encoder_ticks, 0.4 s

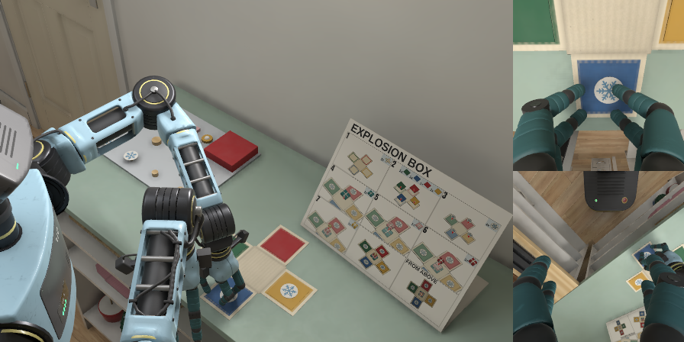R joints 127 40 -91 117 126 -98 -11, 333 -103 294, 0 0 -100, 0 100 0, 112, tips 19 -66 131, 19 66 131, -19 66 131, -19 -66 131. L joints 102 36 -116 114 -90 68 25, 408 108 23, 1 0 -100, 63 -77 1, 32, tips 19 24 131, 19 -24 131, -19 -23 131, -19 24 131. Torso joints 632. Base. Camera 366 -683 1121, 11 72 -68, 99 -15 0
3499,2507,1017,3379,3486,937,1923,112,19,-66,131,19,66,131,-19,66,131,-19,-66,131,3205,2455,723,3342,1029,2821,2334,32,19,24,131,19,-24,131,-19,-23,131,-19,24,131,632,0,0,2048

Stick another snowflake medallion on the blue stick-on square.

3498,2506,1016,3377,3486,937,1922,112,19,-66,131,19,66,131,-19,66,131,-19,-66,131,3199,2467,712,3370,1009,2814,2355,32,19,24,131,19,-24,131,-19,-24,131,-19,24,131,632,0,0,2048
